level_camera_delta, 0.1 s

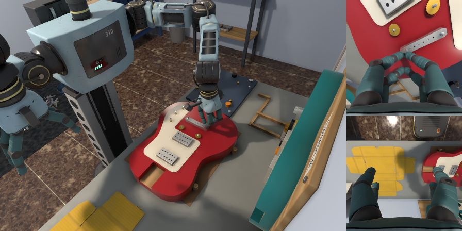R -305 363 298, 0 100 0, 60 0 80, 112, tips 19 -66 131, 19 66 131, -19 66 131, -19 -66 131. L 93 603 567, 7 100 2, -41 1 91, 2, tips 19 9 131, 19 -9 131, -19 -5 130, -19 5 130. Base. Camera 684, -5 71 71, 100 7 0

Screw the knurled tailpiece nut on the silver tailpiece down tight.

R501500499500500500500t500500500i500500500m500500500r500500500 L502504494501541499498t500486494i500520489m500517491r500483491 B500500500
